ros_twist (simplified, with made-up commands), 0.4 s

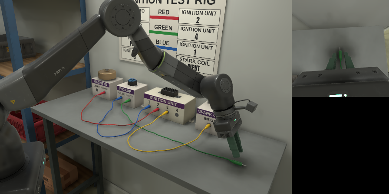R 784 -110 51, 27 -32 -91, -77 -64 0, 24. Camera 312 -665 496, 26 89 -37, 96 -27 2

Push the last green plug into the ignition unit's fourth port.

twist: {linear: {x: 0.003, y: 0.000, z: -0.053}, angular: {x: 0.00, y: 0.00, z: 0.00}}
gripper: {position: 0.024}
